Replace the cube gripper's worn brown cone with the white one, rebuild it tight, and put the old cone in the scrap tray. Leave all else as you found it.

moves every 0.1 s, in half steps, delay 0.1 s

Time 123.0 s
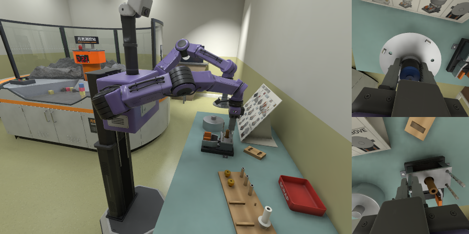C524 R574605449500600500478500403012e504534404 L575587504500600500477500403043e509508549

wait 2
R500462500
R500426500e491478499
R498398499
R496400492
R496422456
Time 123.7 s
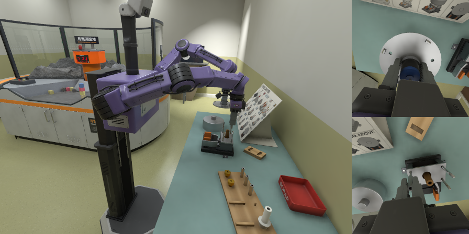C524 R574595449501600500477500403012e503530404 L575587504500600500477500403043e509508549

R495452417
R495482386e483474414
R494498376e482484408
R494512376e481494410
R493518377e479498416
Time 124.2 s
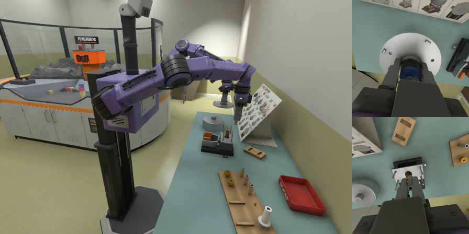C524 R573584431501600501477501403012e499523391 L575587504500600500477500403043e509508549

R493526382e479506421
R494530380
R494534380
R494534380
R494532380e476522438
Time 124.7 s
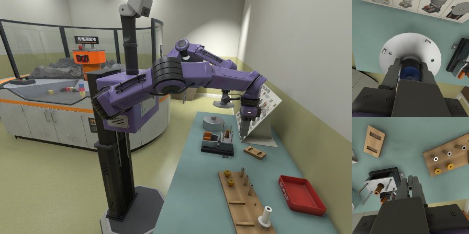C524 R572590404500600501478501403012e494524373 L575587504500600500477500403043e509508549

R493532382e477526441
R494532380e479528445
R494534380e479526452
R494534380e483528457
R494534383e484530463
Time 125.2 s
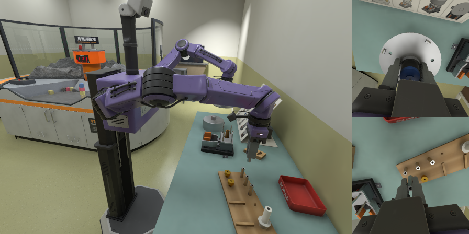C524 R570598376500600501478501403012e488530360 L575587504500600500477500403043e509508549

R494532383e486534467
R495530388
R495522422
R497510462
hold
